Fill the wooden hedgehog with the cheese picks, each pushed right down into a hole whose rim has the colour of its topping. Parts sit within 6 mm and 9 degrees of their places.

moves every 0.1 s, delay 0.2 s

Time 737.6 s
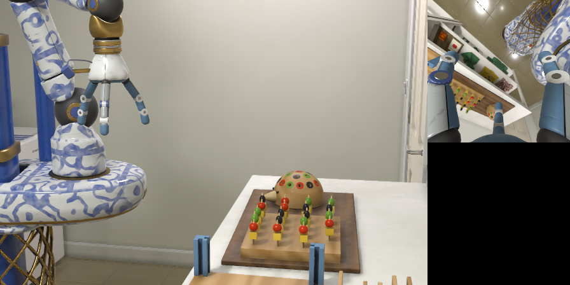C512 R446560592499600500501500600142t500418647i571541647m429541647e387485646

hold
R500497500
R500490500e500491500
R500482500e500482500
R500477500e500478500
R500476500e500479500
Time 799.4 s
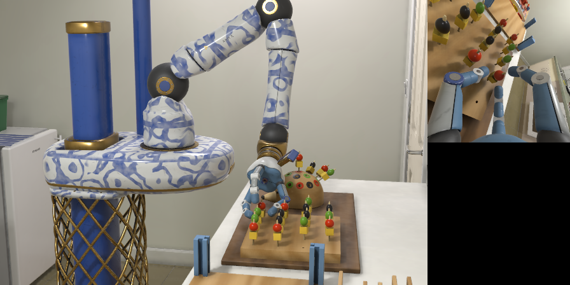C512 R528611594479546414404472509040t500472646i524514647m475514646e542502669

hold
Rt500502500i497499500m502499500
Rt500505500i496498500m504498500
Ri496497500
Rt500505500i496497500m504498500
Rt500505500i496497500m504498500
Ri495498500m504498500
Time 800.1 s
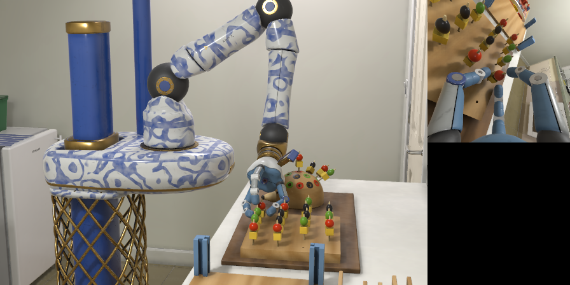C512 R528611594479546414404472509033t500476646i521512647m478512646e542502669

Rt500505500i495498500m504498500
Rt500500501i499500500m504498500
Rt500499500i500500499m504497500
Rm504497500
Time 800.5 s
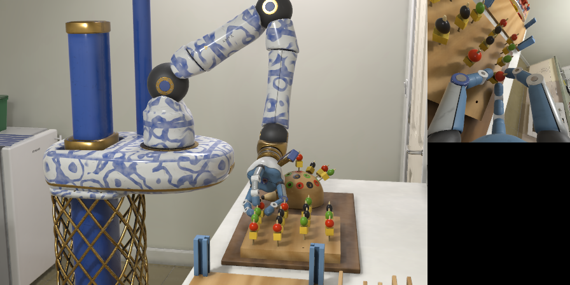C512 R528611594479546414404472509023t500481647i517511647m483510647e542502669

Rm504497500
Rm505498500
Rm505498500
Rm503499500
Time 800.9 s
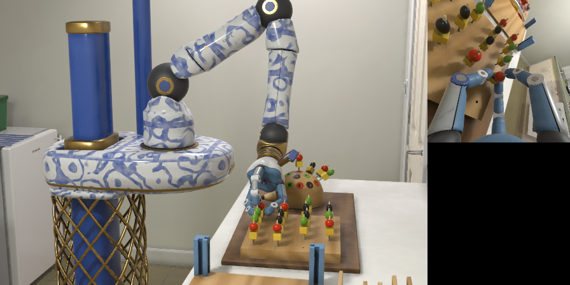C512 R528611594479546414404472509021t500479647i517511647m487507647e542502669

Rt500504498i496497498m504497497
Rt500507497i493496497m506496495
R500499500m505496496
R500495500t500506498i495497498
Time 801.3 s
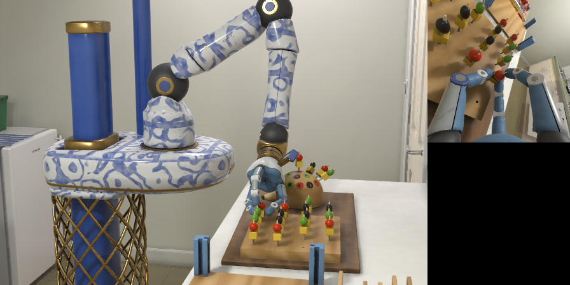C512 R528611594479546414404472509019t500479647i517510646m490506647e542502669

R499490500i496496498
R499484500t500504499i499497499m502497498
R500480500m502497499
R500483500
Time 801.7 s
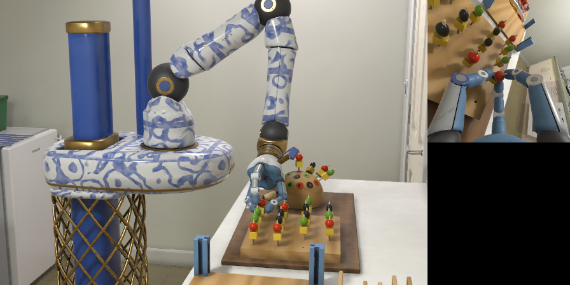C512 R528608594479547414404472509017t500480646i515510646m490506646e539498670

R500489500
R500495499
hold
R500500500
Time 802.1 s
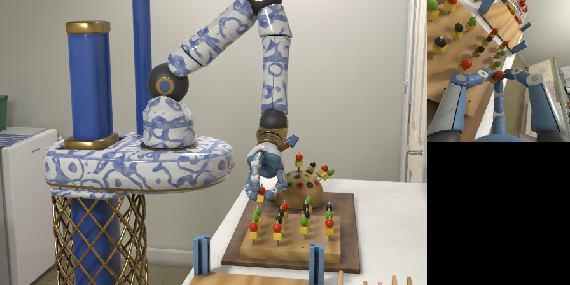C512 R528602594479547414404472509017t500480647i516509646m490506646e535494671

hold
R500499500
R500496500
R501492500501500499500
R503489501502499498500
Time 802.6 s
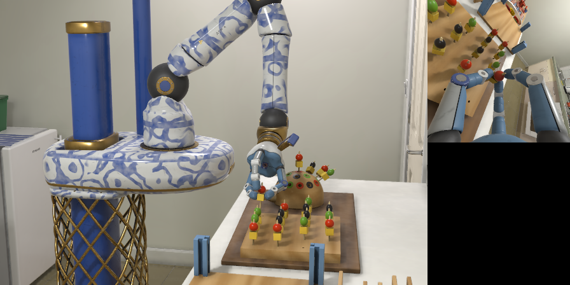C512 R528601594479547414404472509017t500480647i516509646m490506646e535493671

R506488503503497497500i498498499m502496498
R513487506506495496500
R519486509509492495500
R521487510512490494500
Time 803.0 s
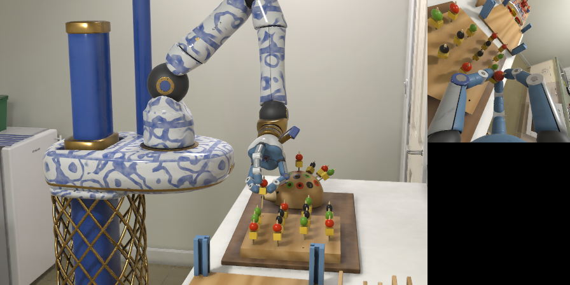C512 R530597595482550415403475506017t500480647i516509646m490506646e530488671

R520491510513489494500
R520493509514489494500
R519494509514488494500t500506498i497498499m503495498
R517495508513487495500i497497499
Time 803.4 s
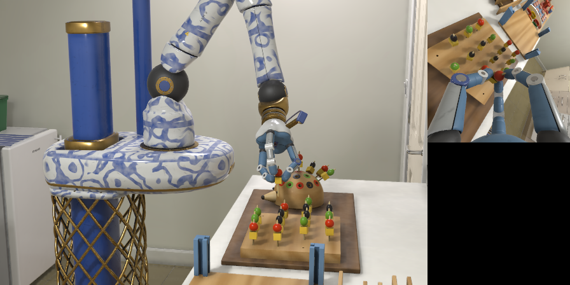C512 R539593599498564423402483489017t500480647i516509646m490506646e516478671

R517496508512486496500t500507497m504495497
R517496507512486496500
R516496507512485497500t500506497
R516497507511484497500
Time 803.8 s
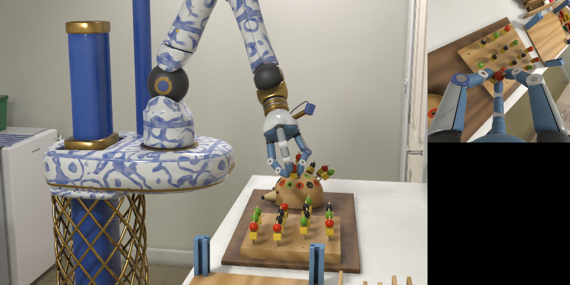C512 R548591603517577438405495468017t500480647i515509646m490506646e505472670

R515497507510484498500
R515498507510484498500
R516498508509483498500
R515498506508483499500
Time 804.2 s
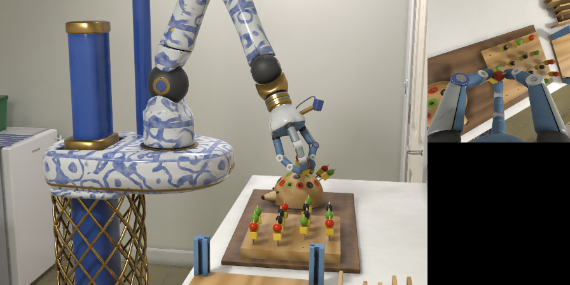C512 R556590607533585460417506444017t500480646i516509646m490505646e500471666

R515498507507482499500
R515499508507483499500
R515499507507483499500
R515499508506482499500e505505486
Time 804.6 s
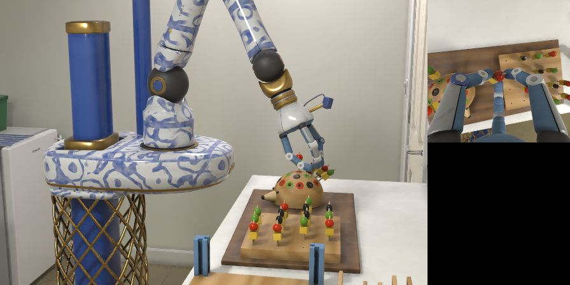C512 R563589611543588480434515426017t500480646i516509646m490505646e500472661

R515500508505482499500
R515501508505482499500m503495498
R516502509505482499500
R516502510505482498500
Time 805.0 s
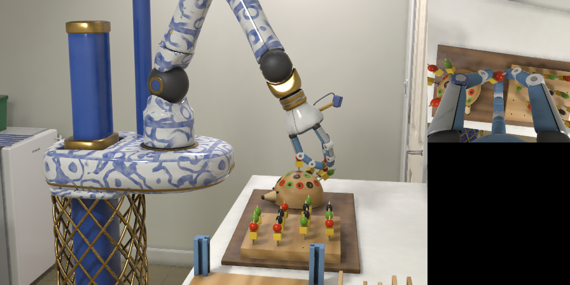C512 R569589615546589497454522414017t500480646i516509646m490505646e502473657

R515502511505482498500
R515504513505482498500
R514506514505482498500
R511509515505483499500
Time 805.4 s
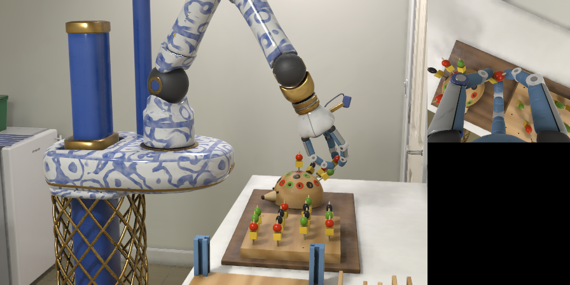C512 R576590620546587517479529407017t500480646i516509646m490505646e507477651

R506512516506484499500
R500513514506487500500
R494512511505490501500
R492511509503494501500
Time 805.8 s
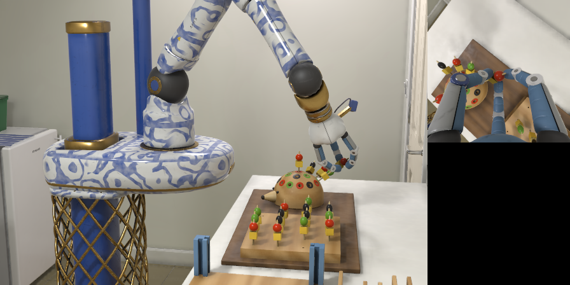C512 R580594627540585535505536407017t500480646i516509646m490505646e513483646

R493508506502497500500
R494505504
R496503502
hold
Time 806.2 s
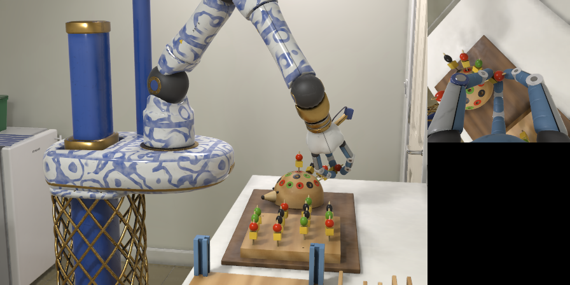C512 R577599631536583544514542410017t500480646i516509646m490505646e515486642

hold
R500500500i497496498
hold
hold
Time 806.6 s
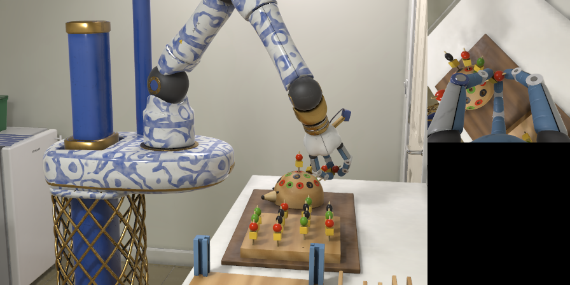C512 R577600632536583544514542410017t500480646i516509646m490505646e515486642

R499501501499500499500
R498503502498500498500
R497503503
R497503503499499499500
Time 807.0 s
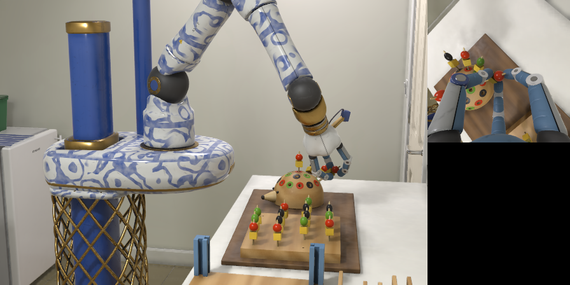C512 R576601632537583543515540410017t500480646i515509646m490505646e515486642

R496503502
R496503502
R497503502
R497503503t500505498i499497499m502497498
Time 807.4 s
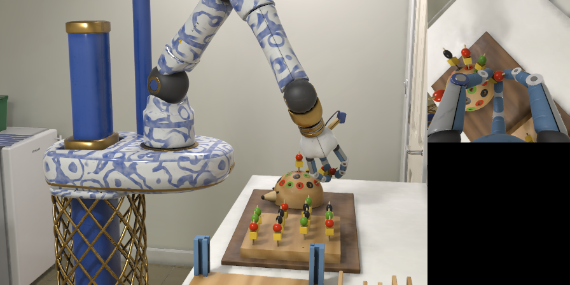C512 R575602633537583542516539409017t500480646i515509646m490505646e514486642

R497503503i500497500m502498499
R496503502
R496504502i499497499
R497503502
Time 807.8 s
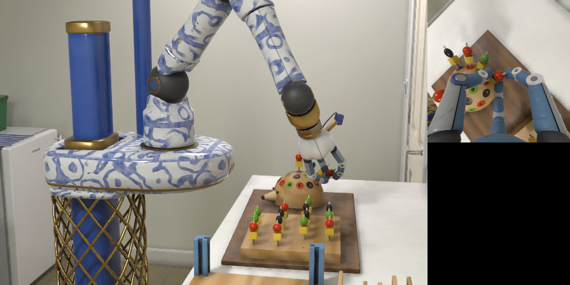C512 R573603634537583542516539409018t500480646i517509646m490506646e514486642

R497503503
R496503503
R497503502
R498502501
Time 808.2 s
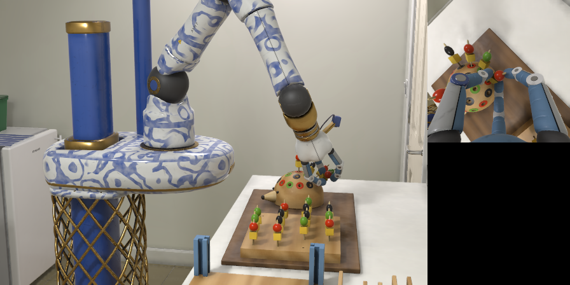C512 R572605635537583542516539409017t500480646i517509646m490506646e514486641

Ri496497498m501496498
R500500500t500505498i495496497m501495498
hold
R500500500i495496498
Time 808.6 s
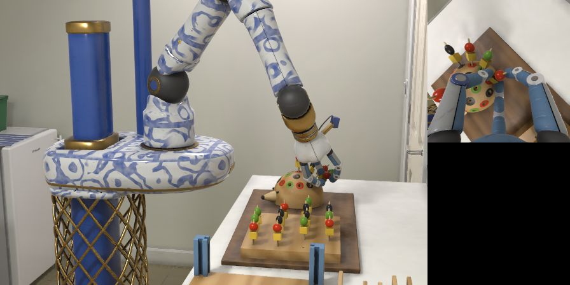C512 R572605635537583542516539409017t500480646i517509646m491506646e514486641

hold
hold
hold
Rt500506498m502494498
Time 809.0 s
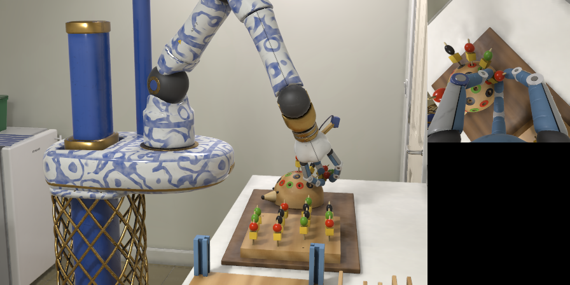C512 R572605635537583542516539409017t500480646i516509646m490506646e514486641

hold
hold
hold
hold
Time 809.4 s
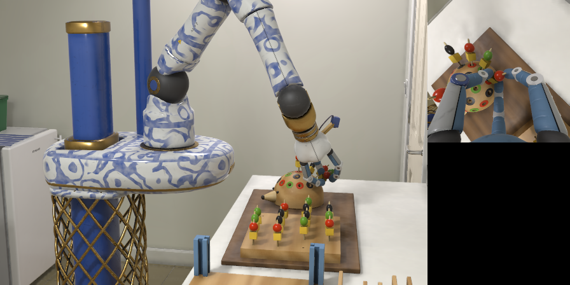C512 R572605635537583542516539409017t500480646i516509646m490506646e514486641

hold
hold
hold
hold
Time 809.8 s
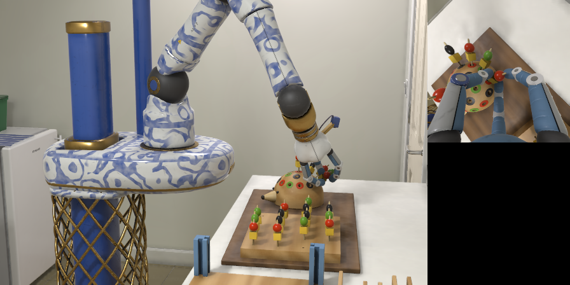C512 R572605635537583542516539409017t500480646i516509646m490506646e514486641

hold
hold
hold
hold
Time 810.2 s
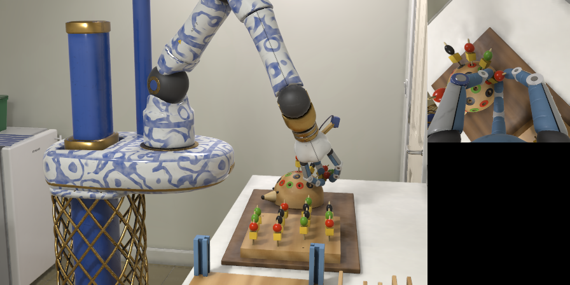C512 R572605635537583542516539409017t500480646i516509646m490506646e514486641

hold
hold
hold
hold
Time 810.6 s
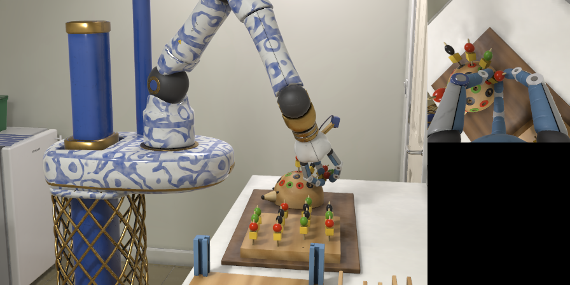C512 R572605635537583542516539409017t500480646i516509646m490506646e514486641

hold
hold
hold
hold
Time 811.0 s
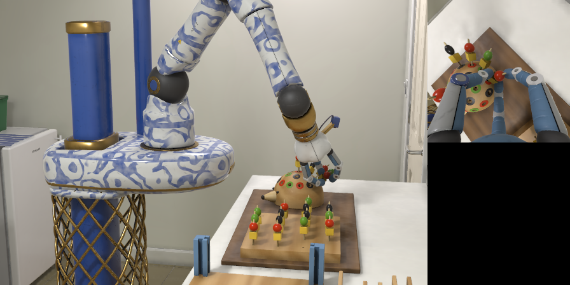C512 R572605635537583542516539409017t500480646i516509646m490506646e514486641

hold
Ri495497498
hold
hold
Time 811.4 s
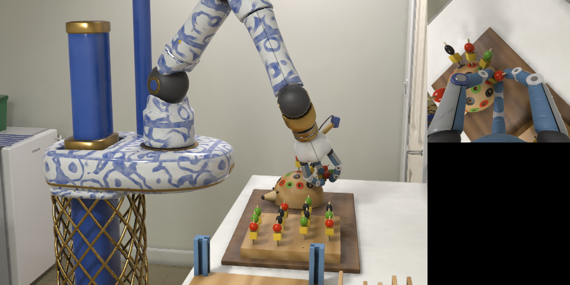C512 R572605635537583542516539409017t500480646i516509646m490506646e514486641

hold
hold
hold
hold
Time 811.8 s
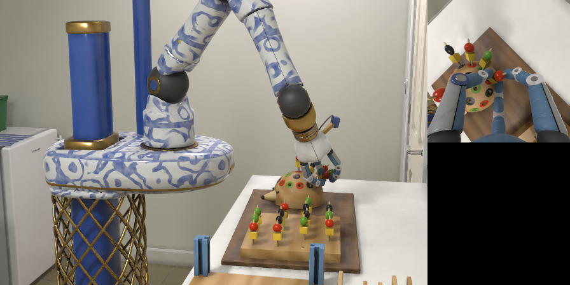C512 R572605635537583542516539409017t500481646i516509646m490506646e514486641

hold
hold
hold
hold
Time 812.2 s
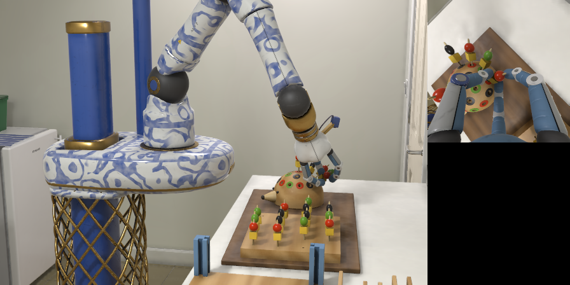C512 R572605635537583542516539409017t500481646i516509646m490506646e514486641

hold
hold
hold
hold
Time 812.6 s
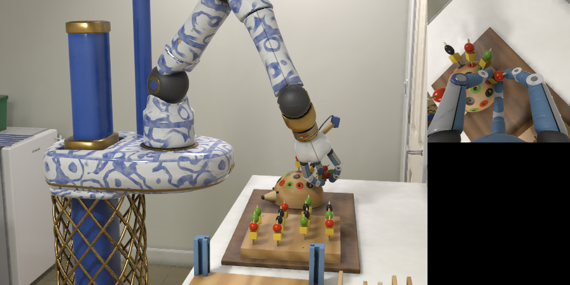C512 R572605635537583542516539409017t500481646i516509646m490506646e514486641

Rt500504499i496498499m501497499
Rt500501500i499499500m500499500
Rt500499500i501500500m499500500
Rt500499500i501500500m499500500
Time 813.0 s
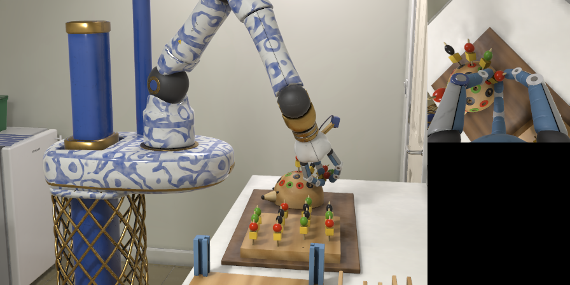C512 R572605635537583542516539409017t500480646i516510646m490506646e514486641

Rt500498500i502501500m498501500
Rt500497500i502501500m497501500
Rt500496500i503502500m496502500
Rt500498500m497501500
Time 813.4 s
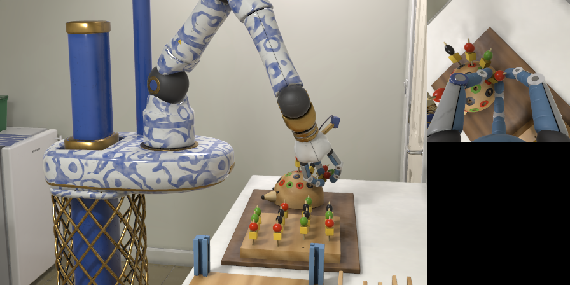C512 R572605635537583542516539409021t500478647i518511646m489507646e514486641

Rt500501500i501501500m494503500
Rt500501500m493503501
R500499499
R501495497i501500500
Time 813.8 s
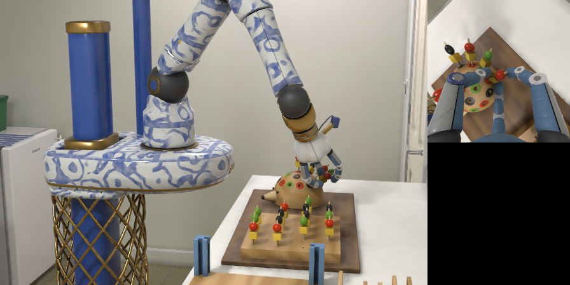C512 R572605635537583542516539409027t500476647i520512646m484509646e514486641

R502491494m498501500
R502486491499500500500m499501500
R502483487498500500500
R501483481495500500500
